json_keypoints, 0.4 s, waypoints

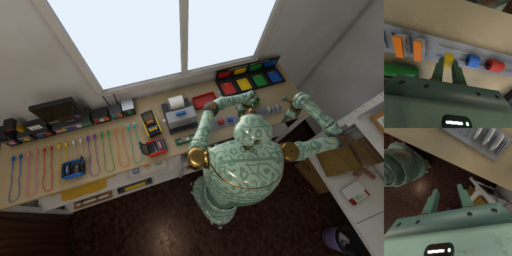R 371 -392 997, 0 0 -100, 77 -64 0, 44. L 483 -141 894, 0 0 -100, -22 97 0, 20. Base. Camera -188 318 2043, 45 -7 -89, -8 -100 3
{"right": {"points": [371.4, -392.3, 1117.4, 346.4, -371.8, 997.5, 395.3, -412.9, 997.3]}, "left": {"points": [483.8, -141.4, 1014.0, 478.9, -121.8, 894.0, 487.8, -160.5, 893.9]}, "base": [0.0, 0.0, 0.000]}

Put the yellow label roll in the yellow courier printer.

{"right": {"points": [371.1, -392.2, 1117.6, 346.2, -371.8, 997.7, 395.1, -412.8, 997.5]}, "left": {"points": [478.7, -107.1, 1085.2, 474.5, -90.3, 965.3, 482.1, -123.1, 965.2]}, "base": [0.0, -0.1, 0.000]}
